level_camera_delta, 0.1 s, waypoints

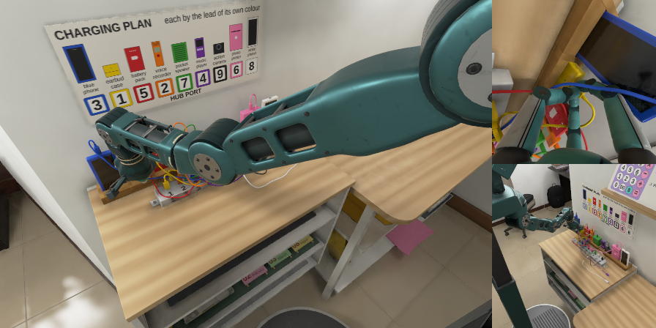R -314 526 564, -34 71 61, -45 -70 56, 2, tips 0 2 144, 11 6 151, -11 6 151. Base. Camera 592, 1 67 74, 100 -1 0

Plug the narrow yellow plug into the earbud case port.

R501505503499500499516t500506496i471483478m529483478 B500500500
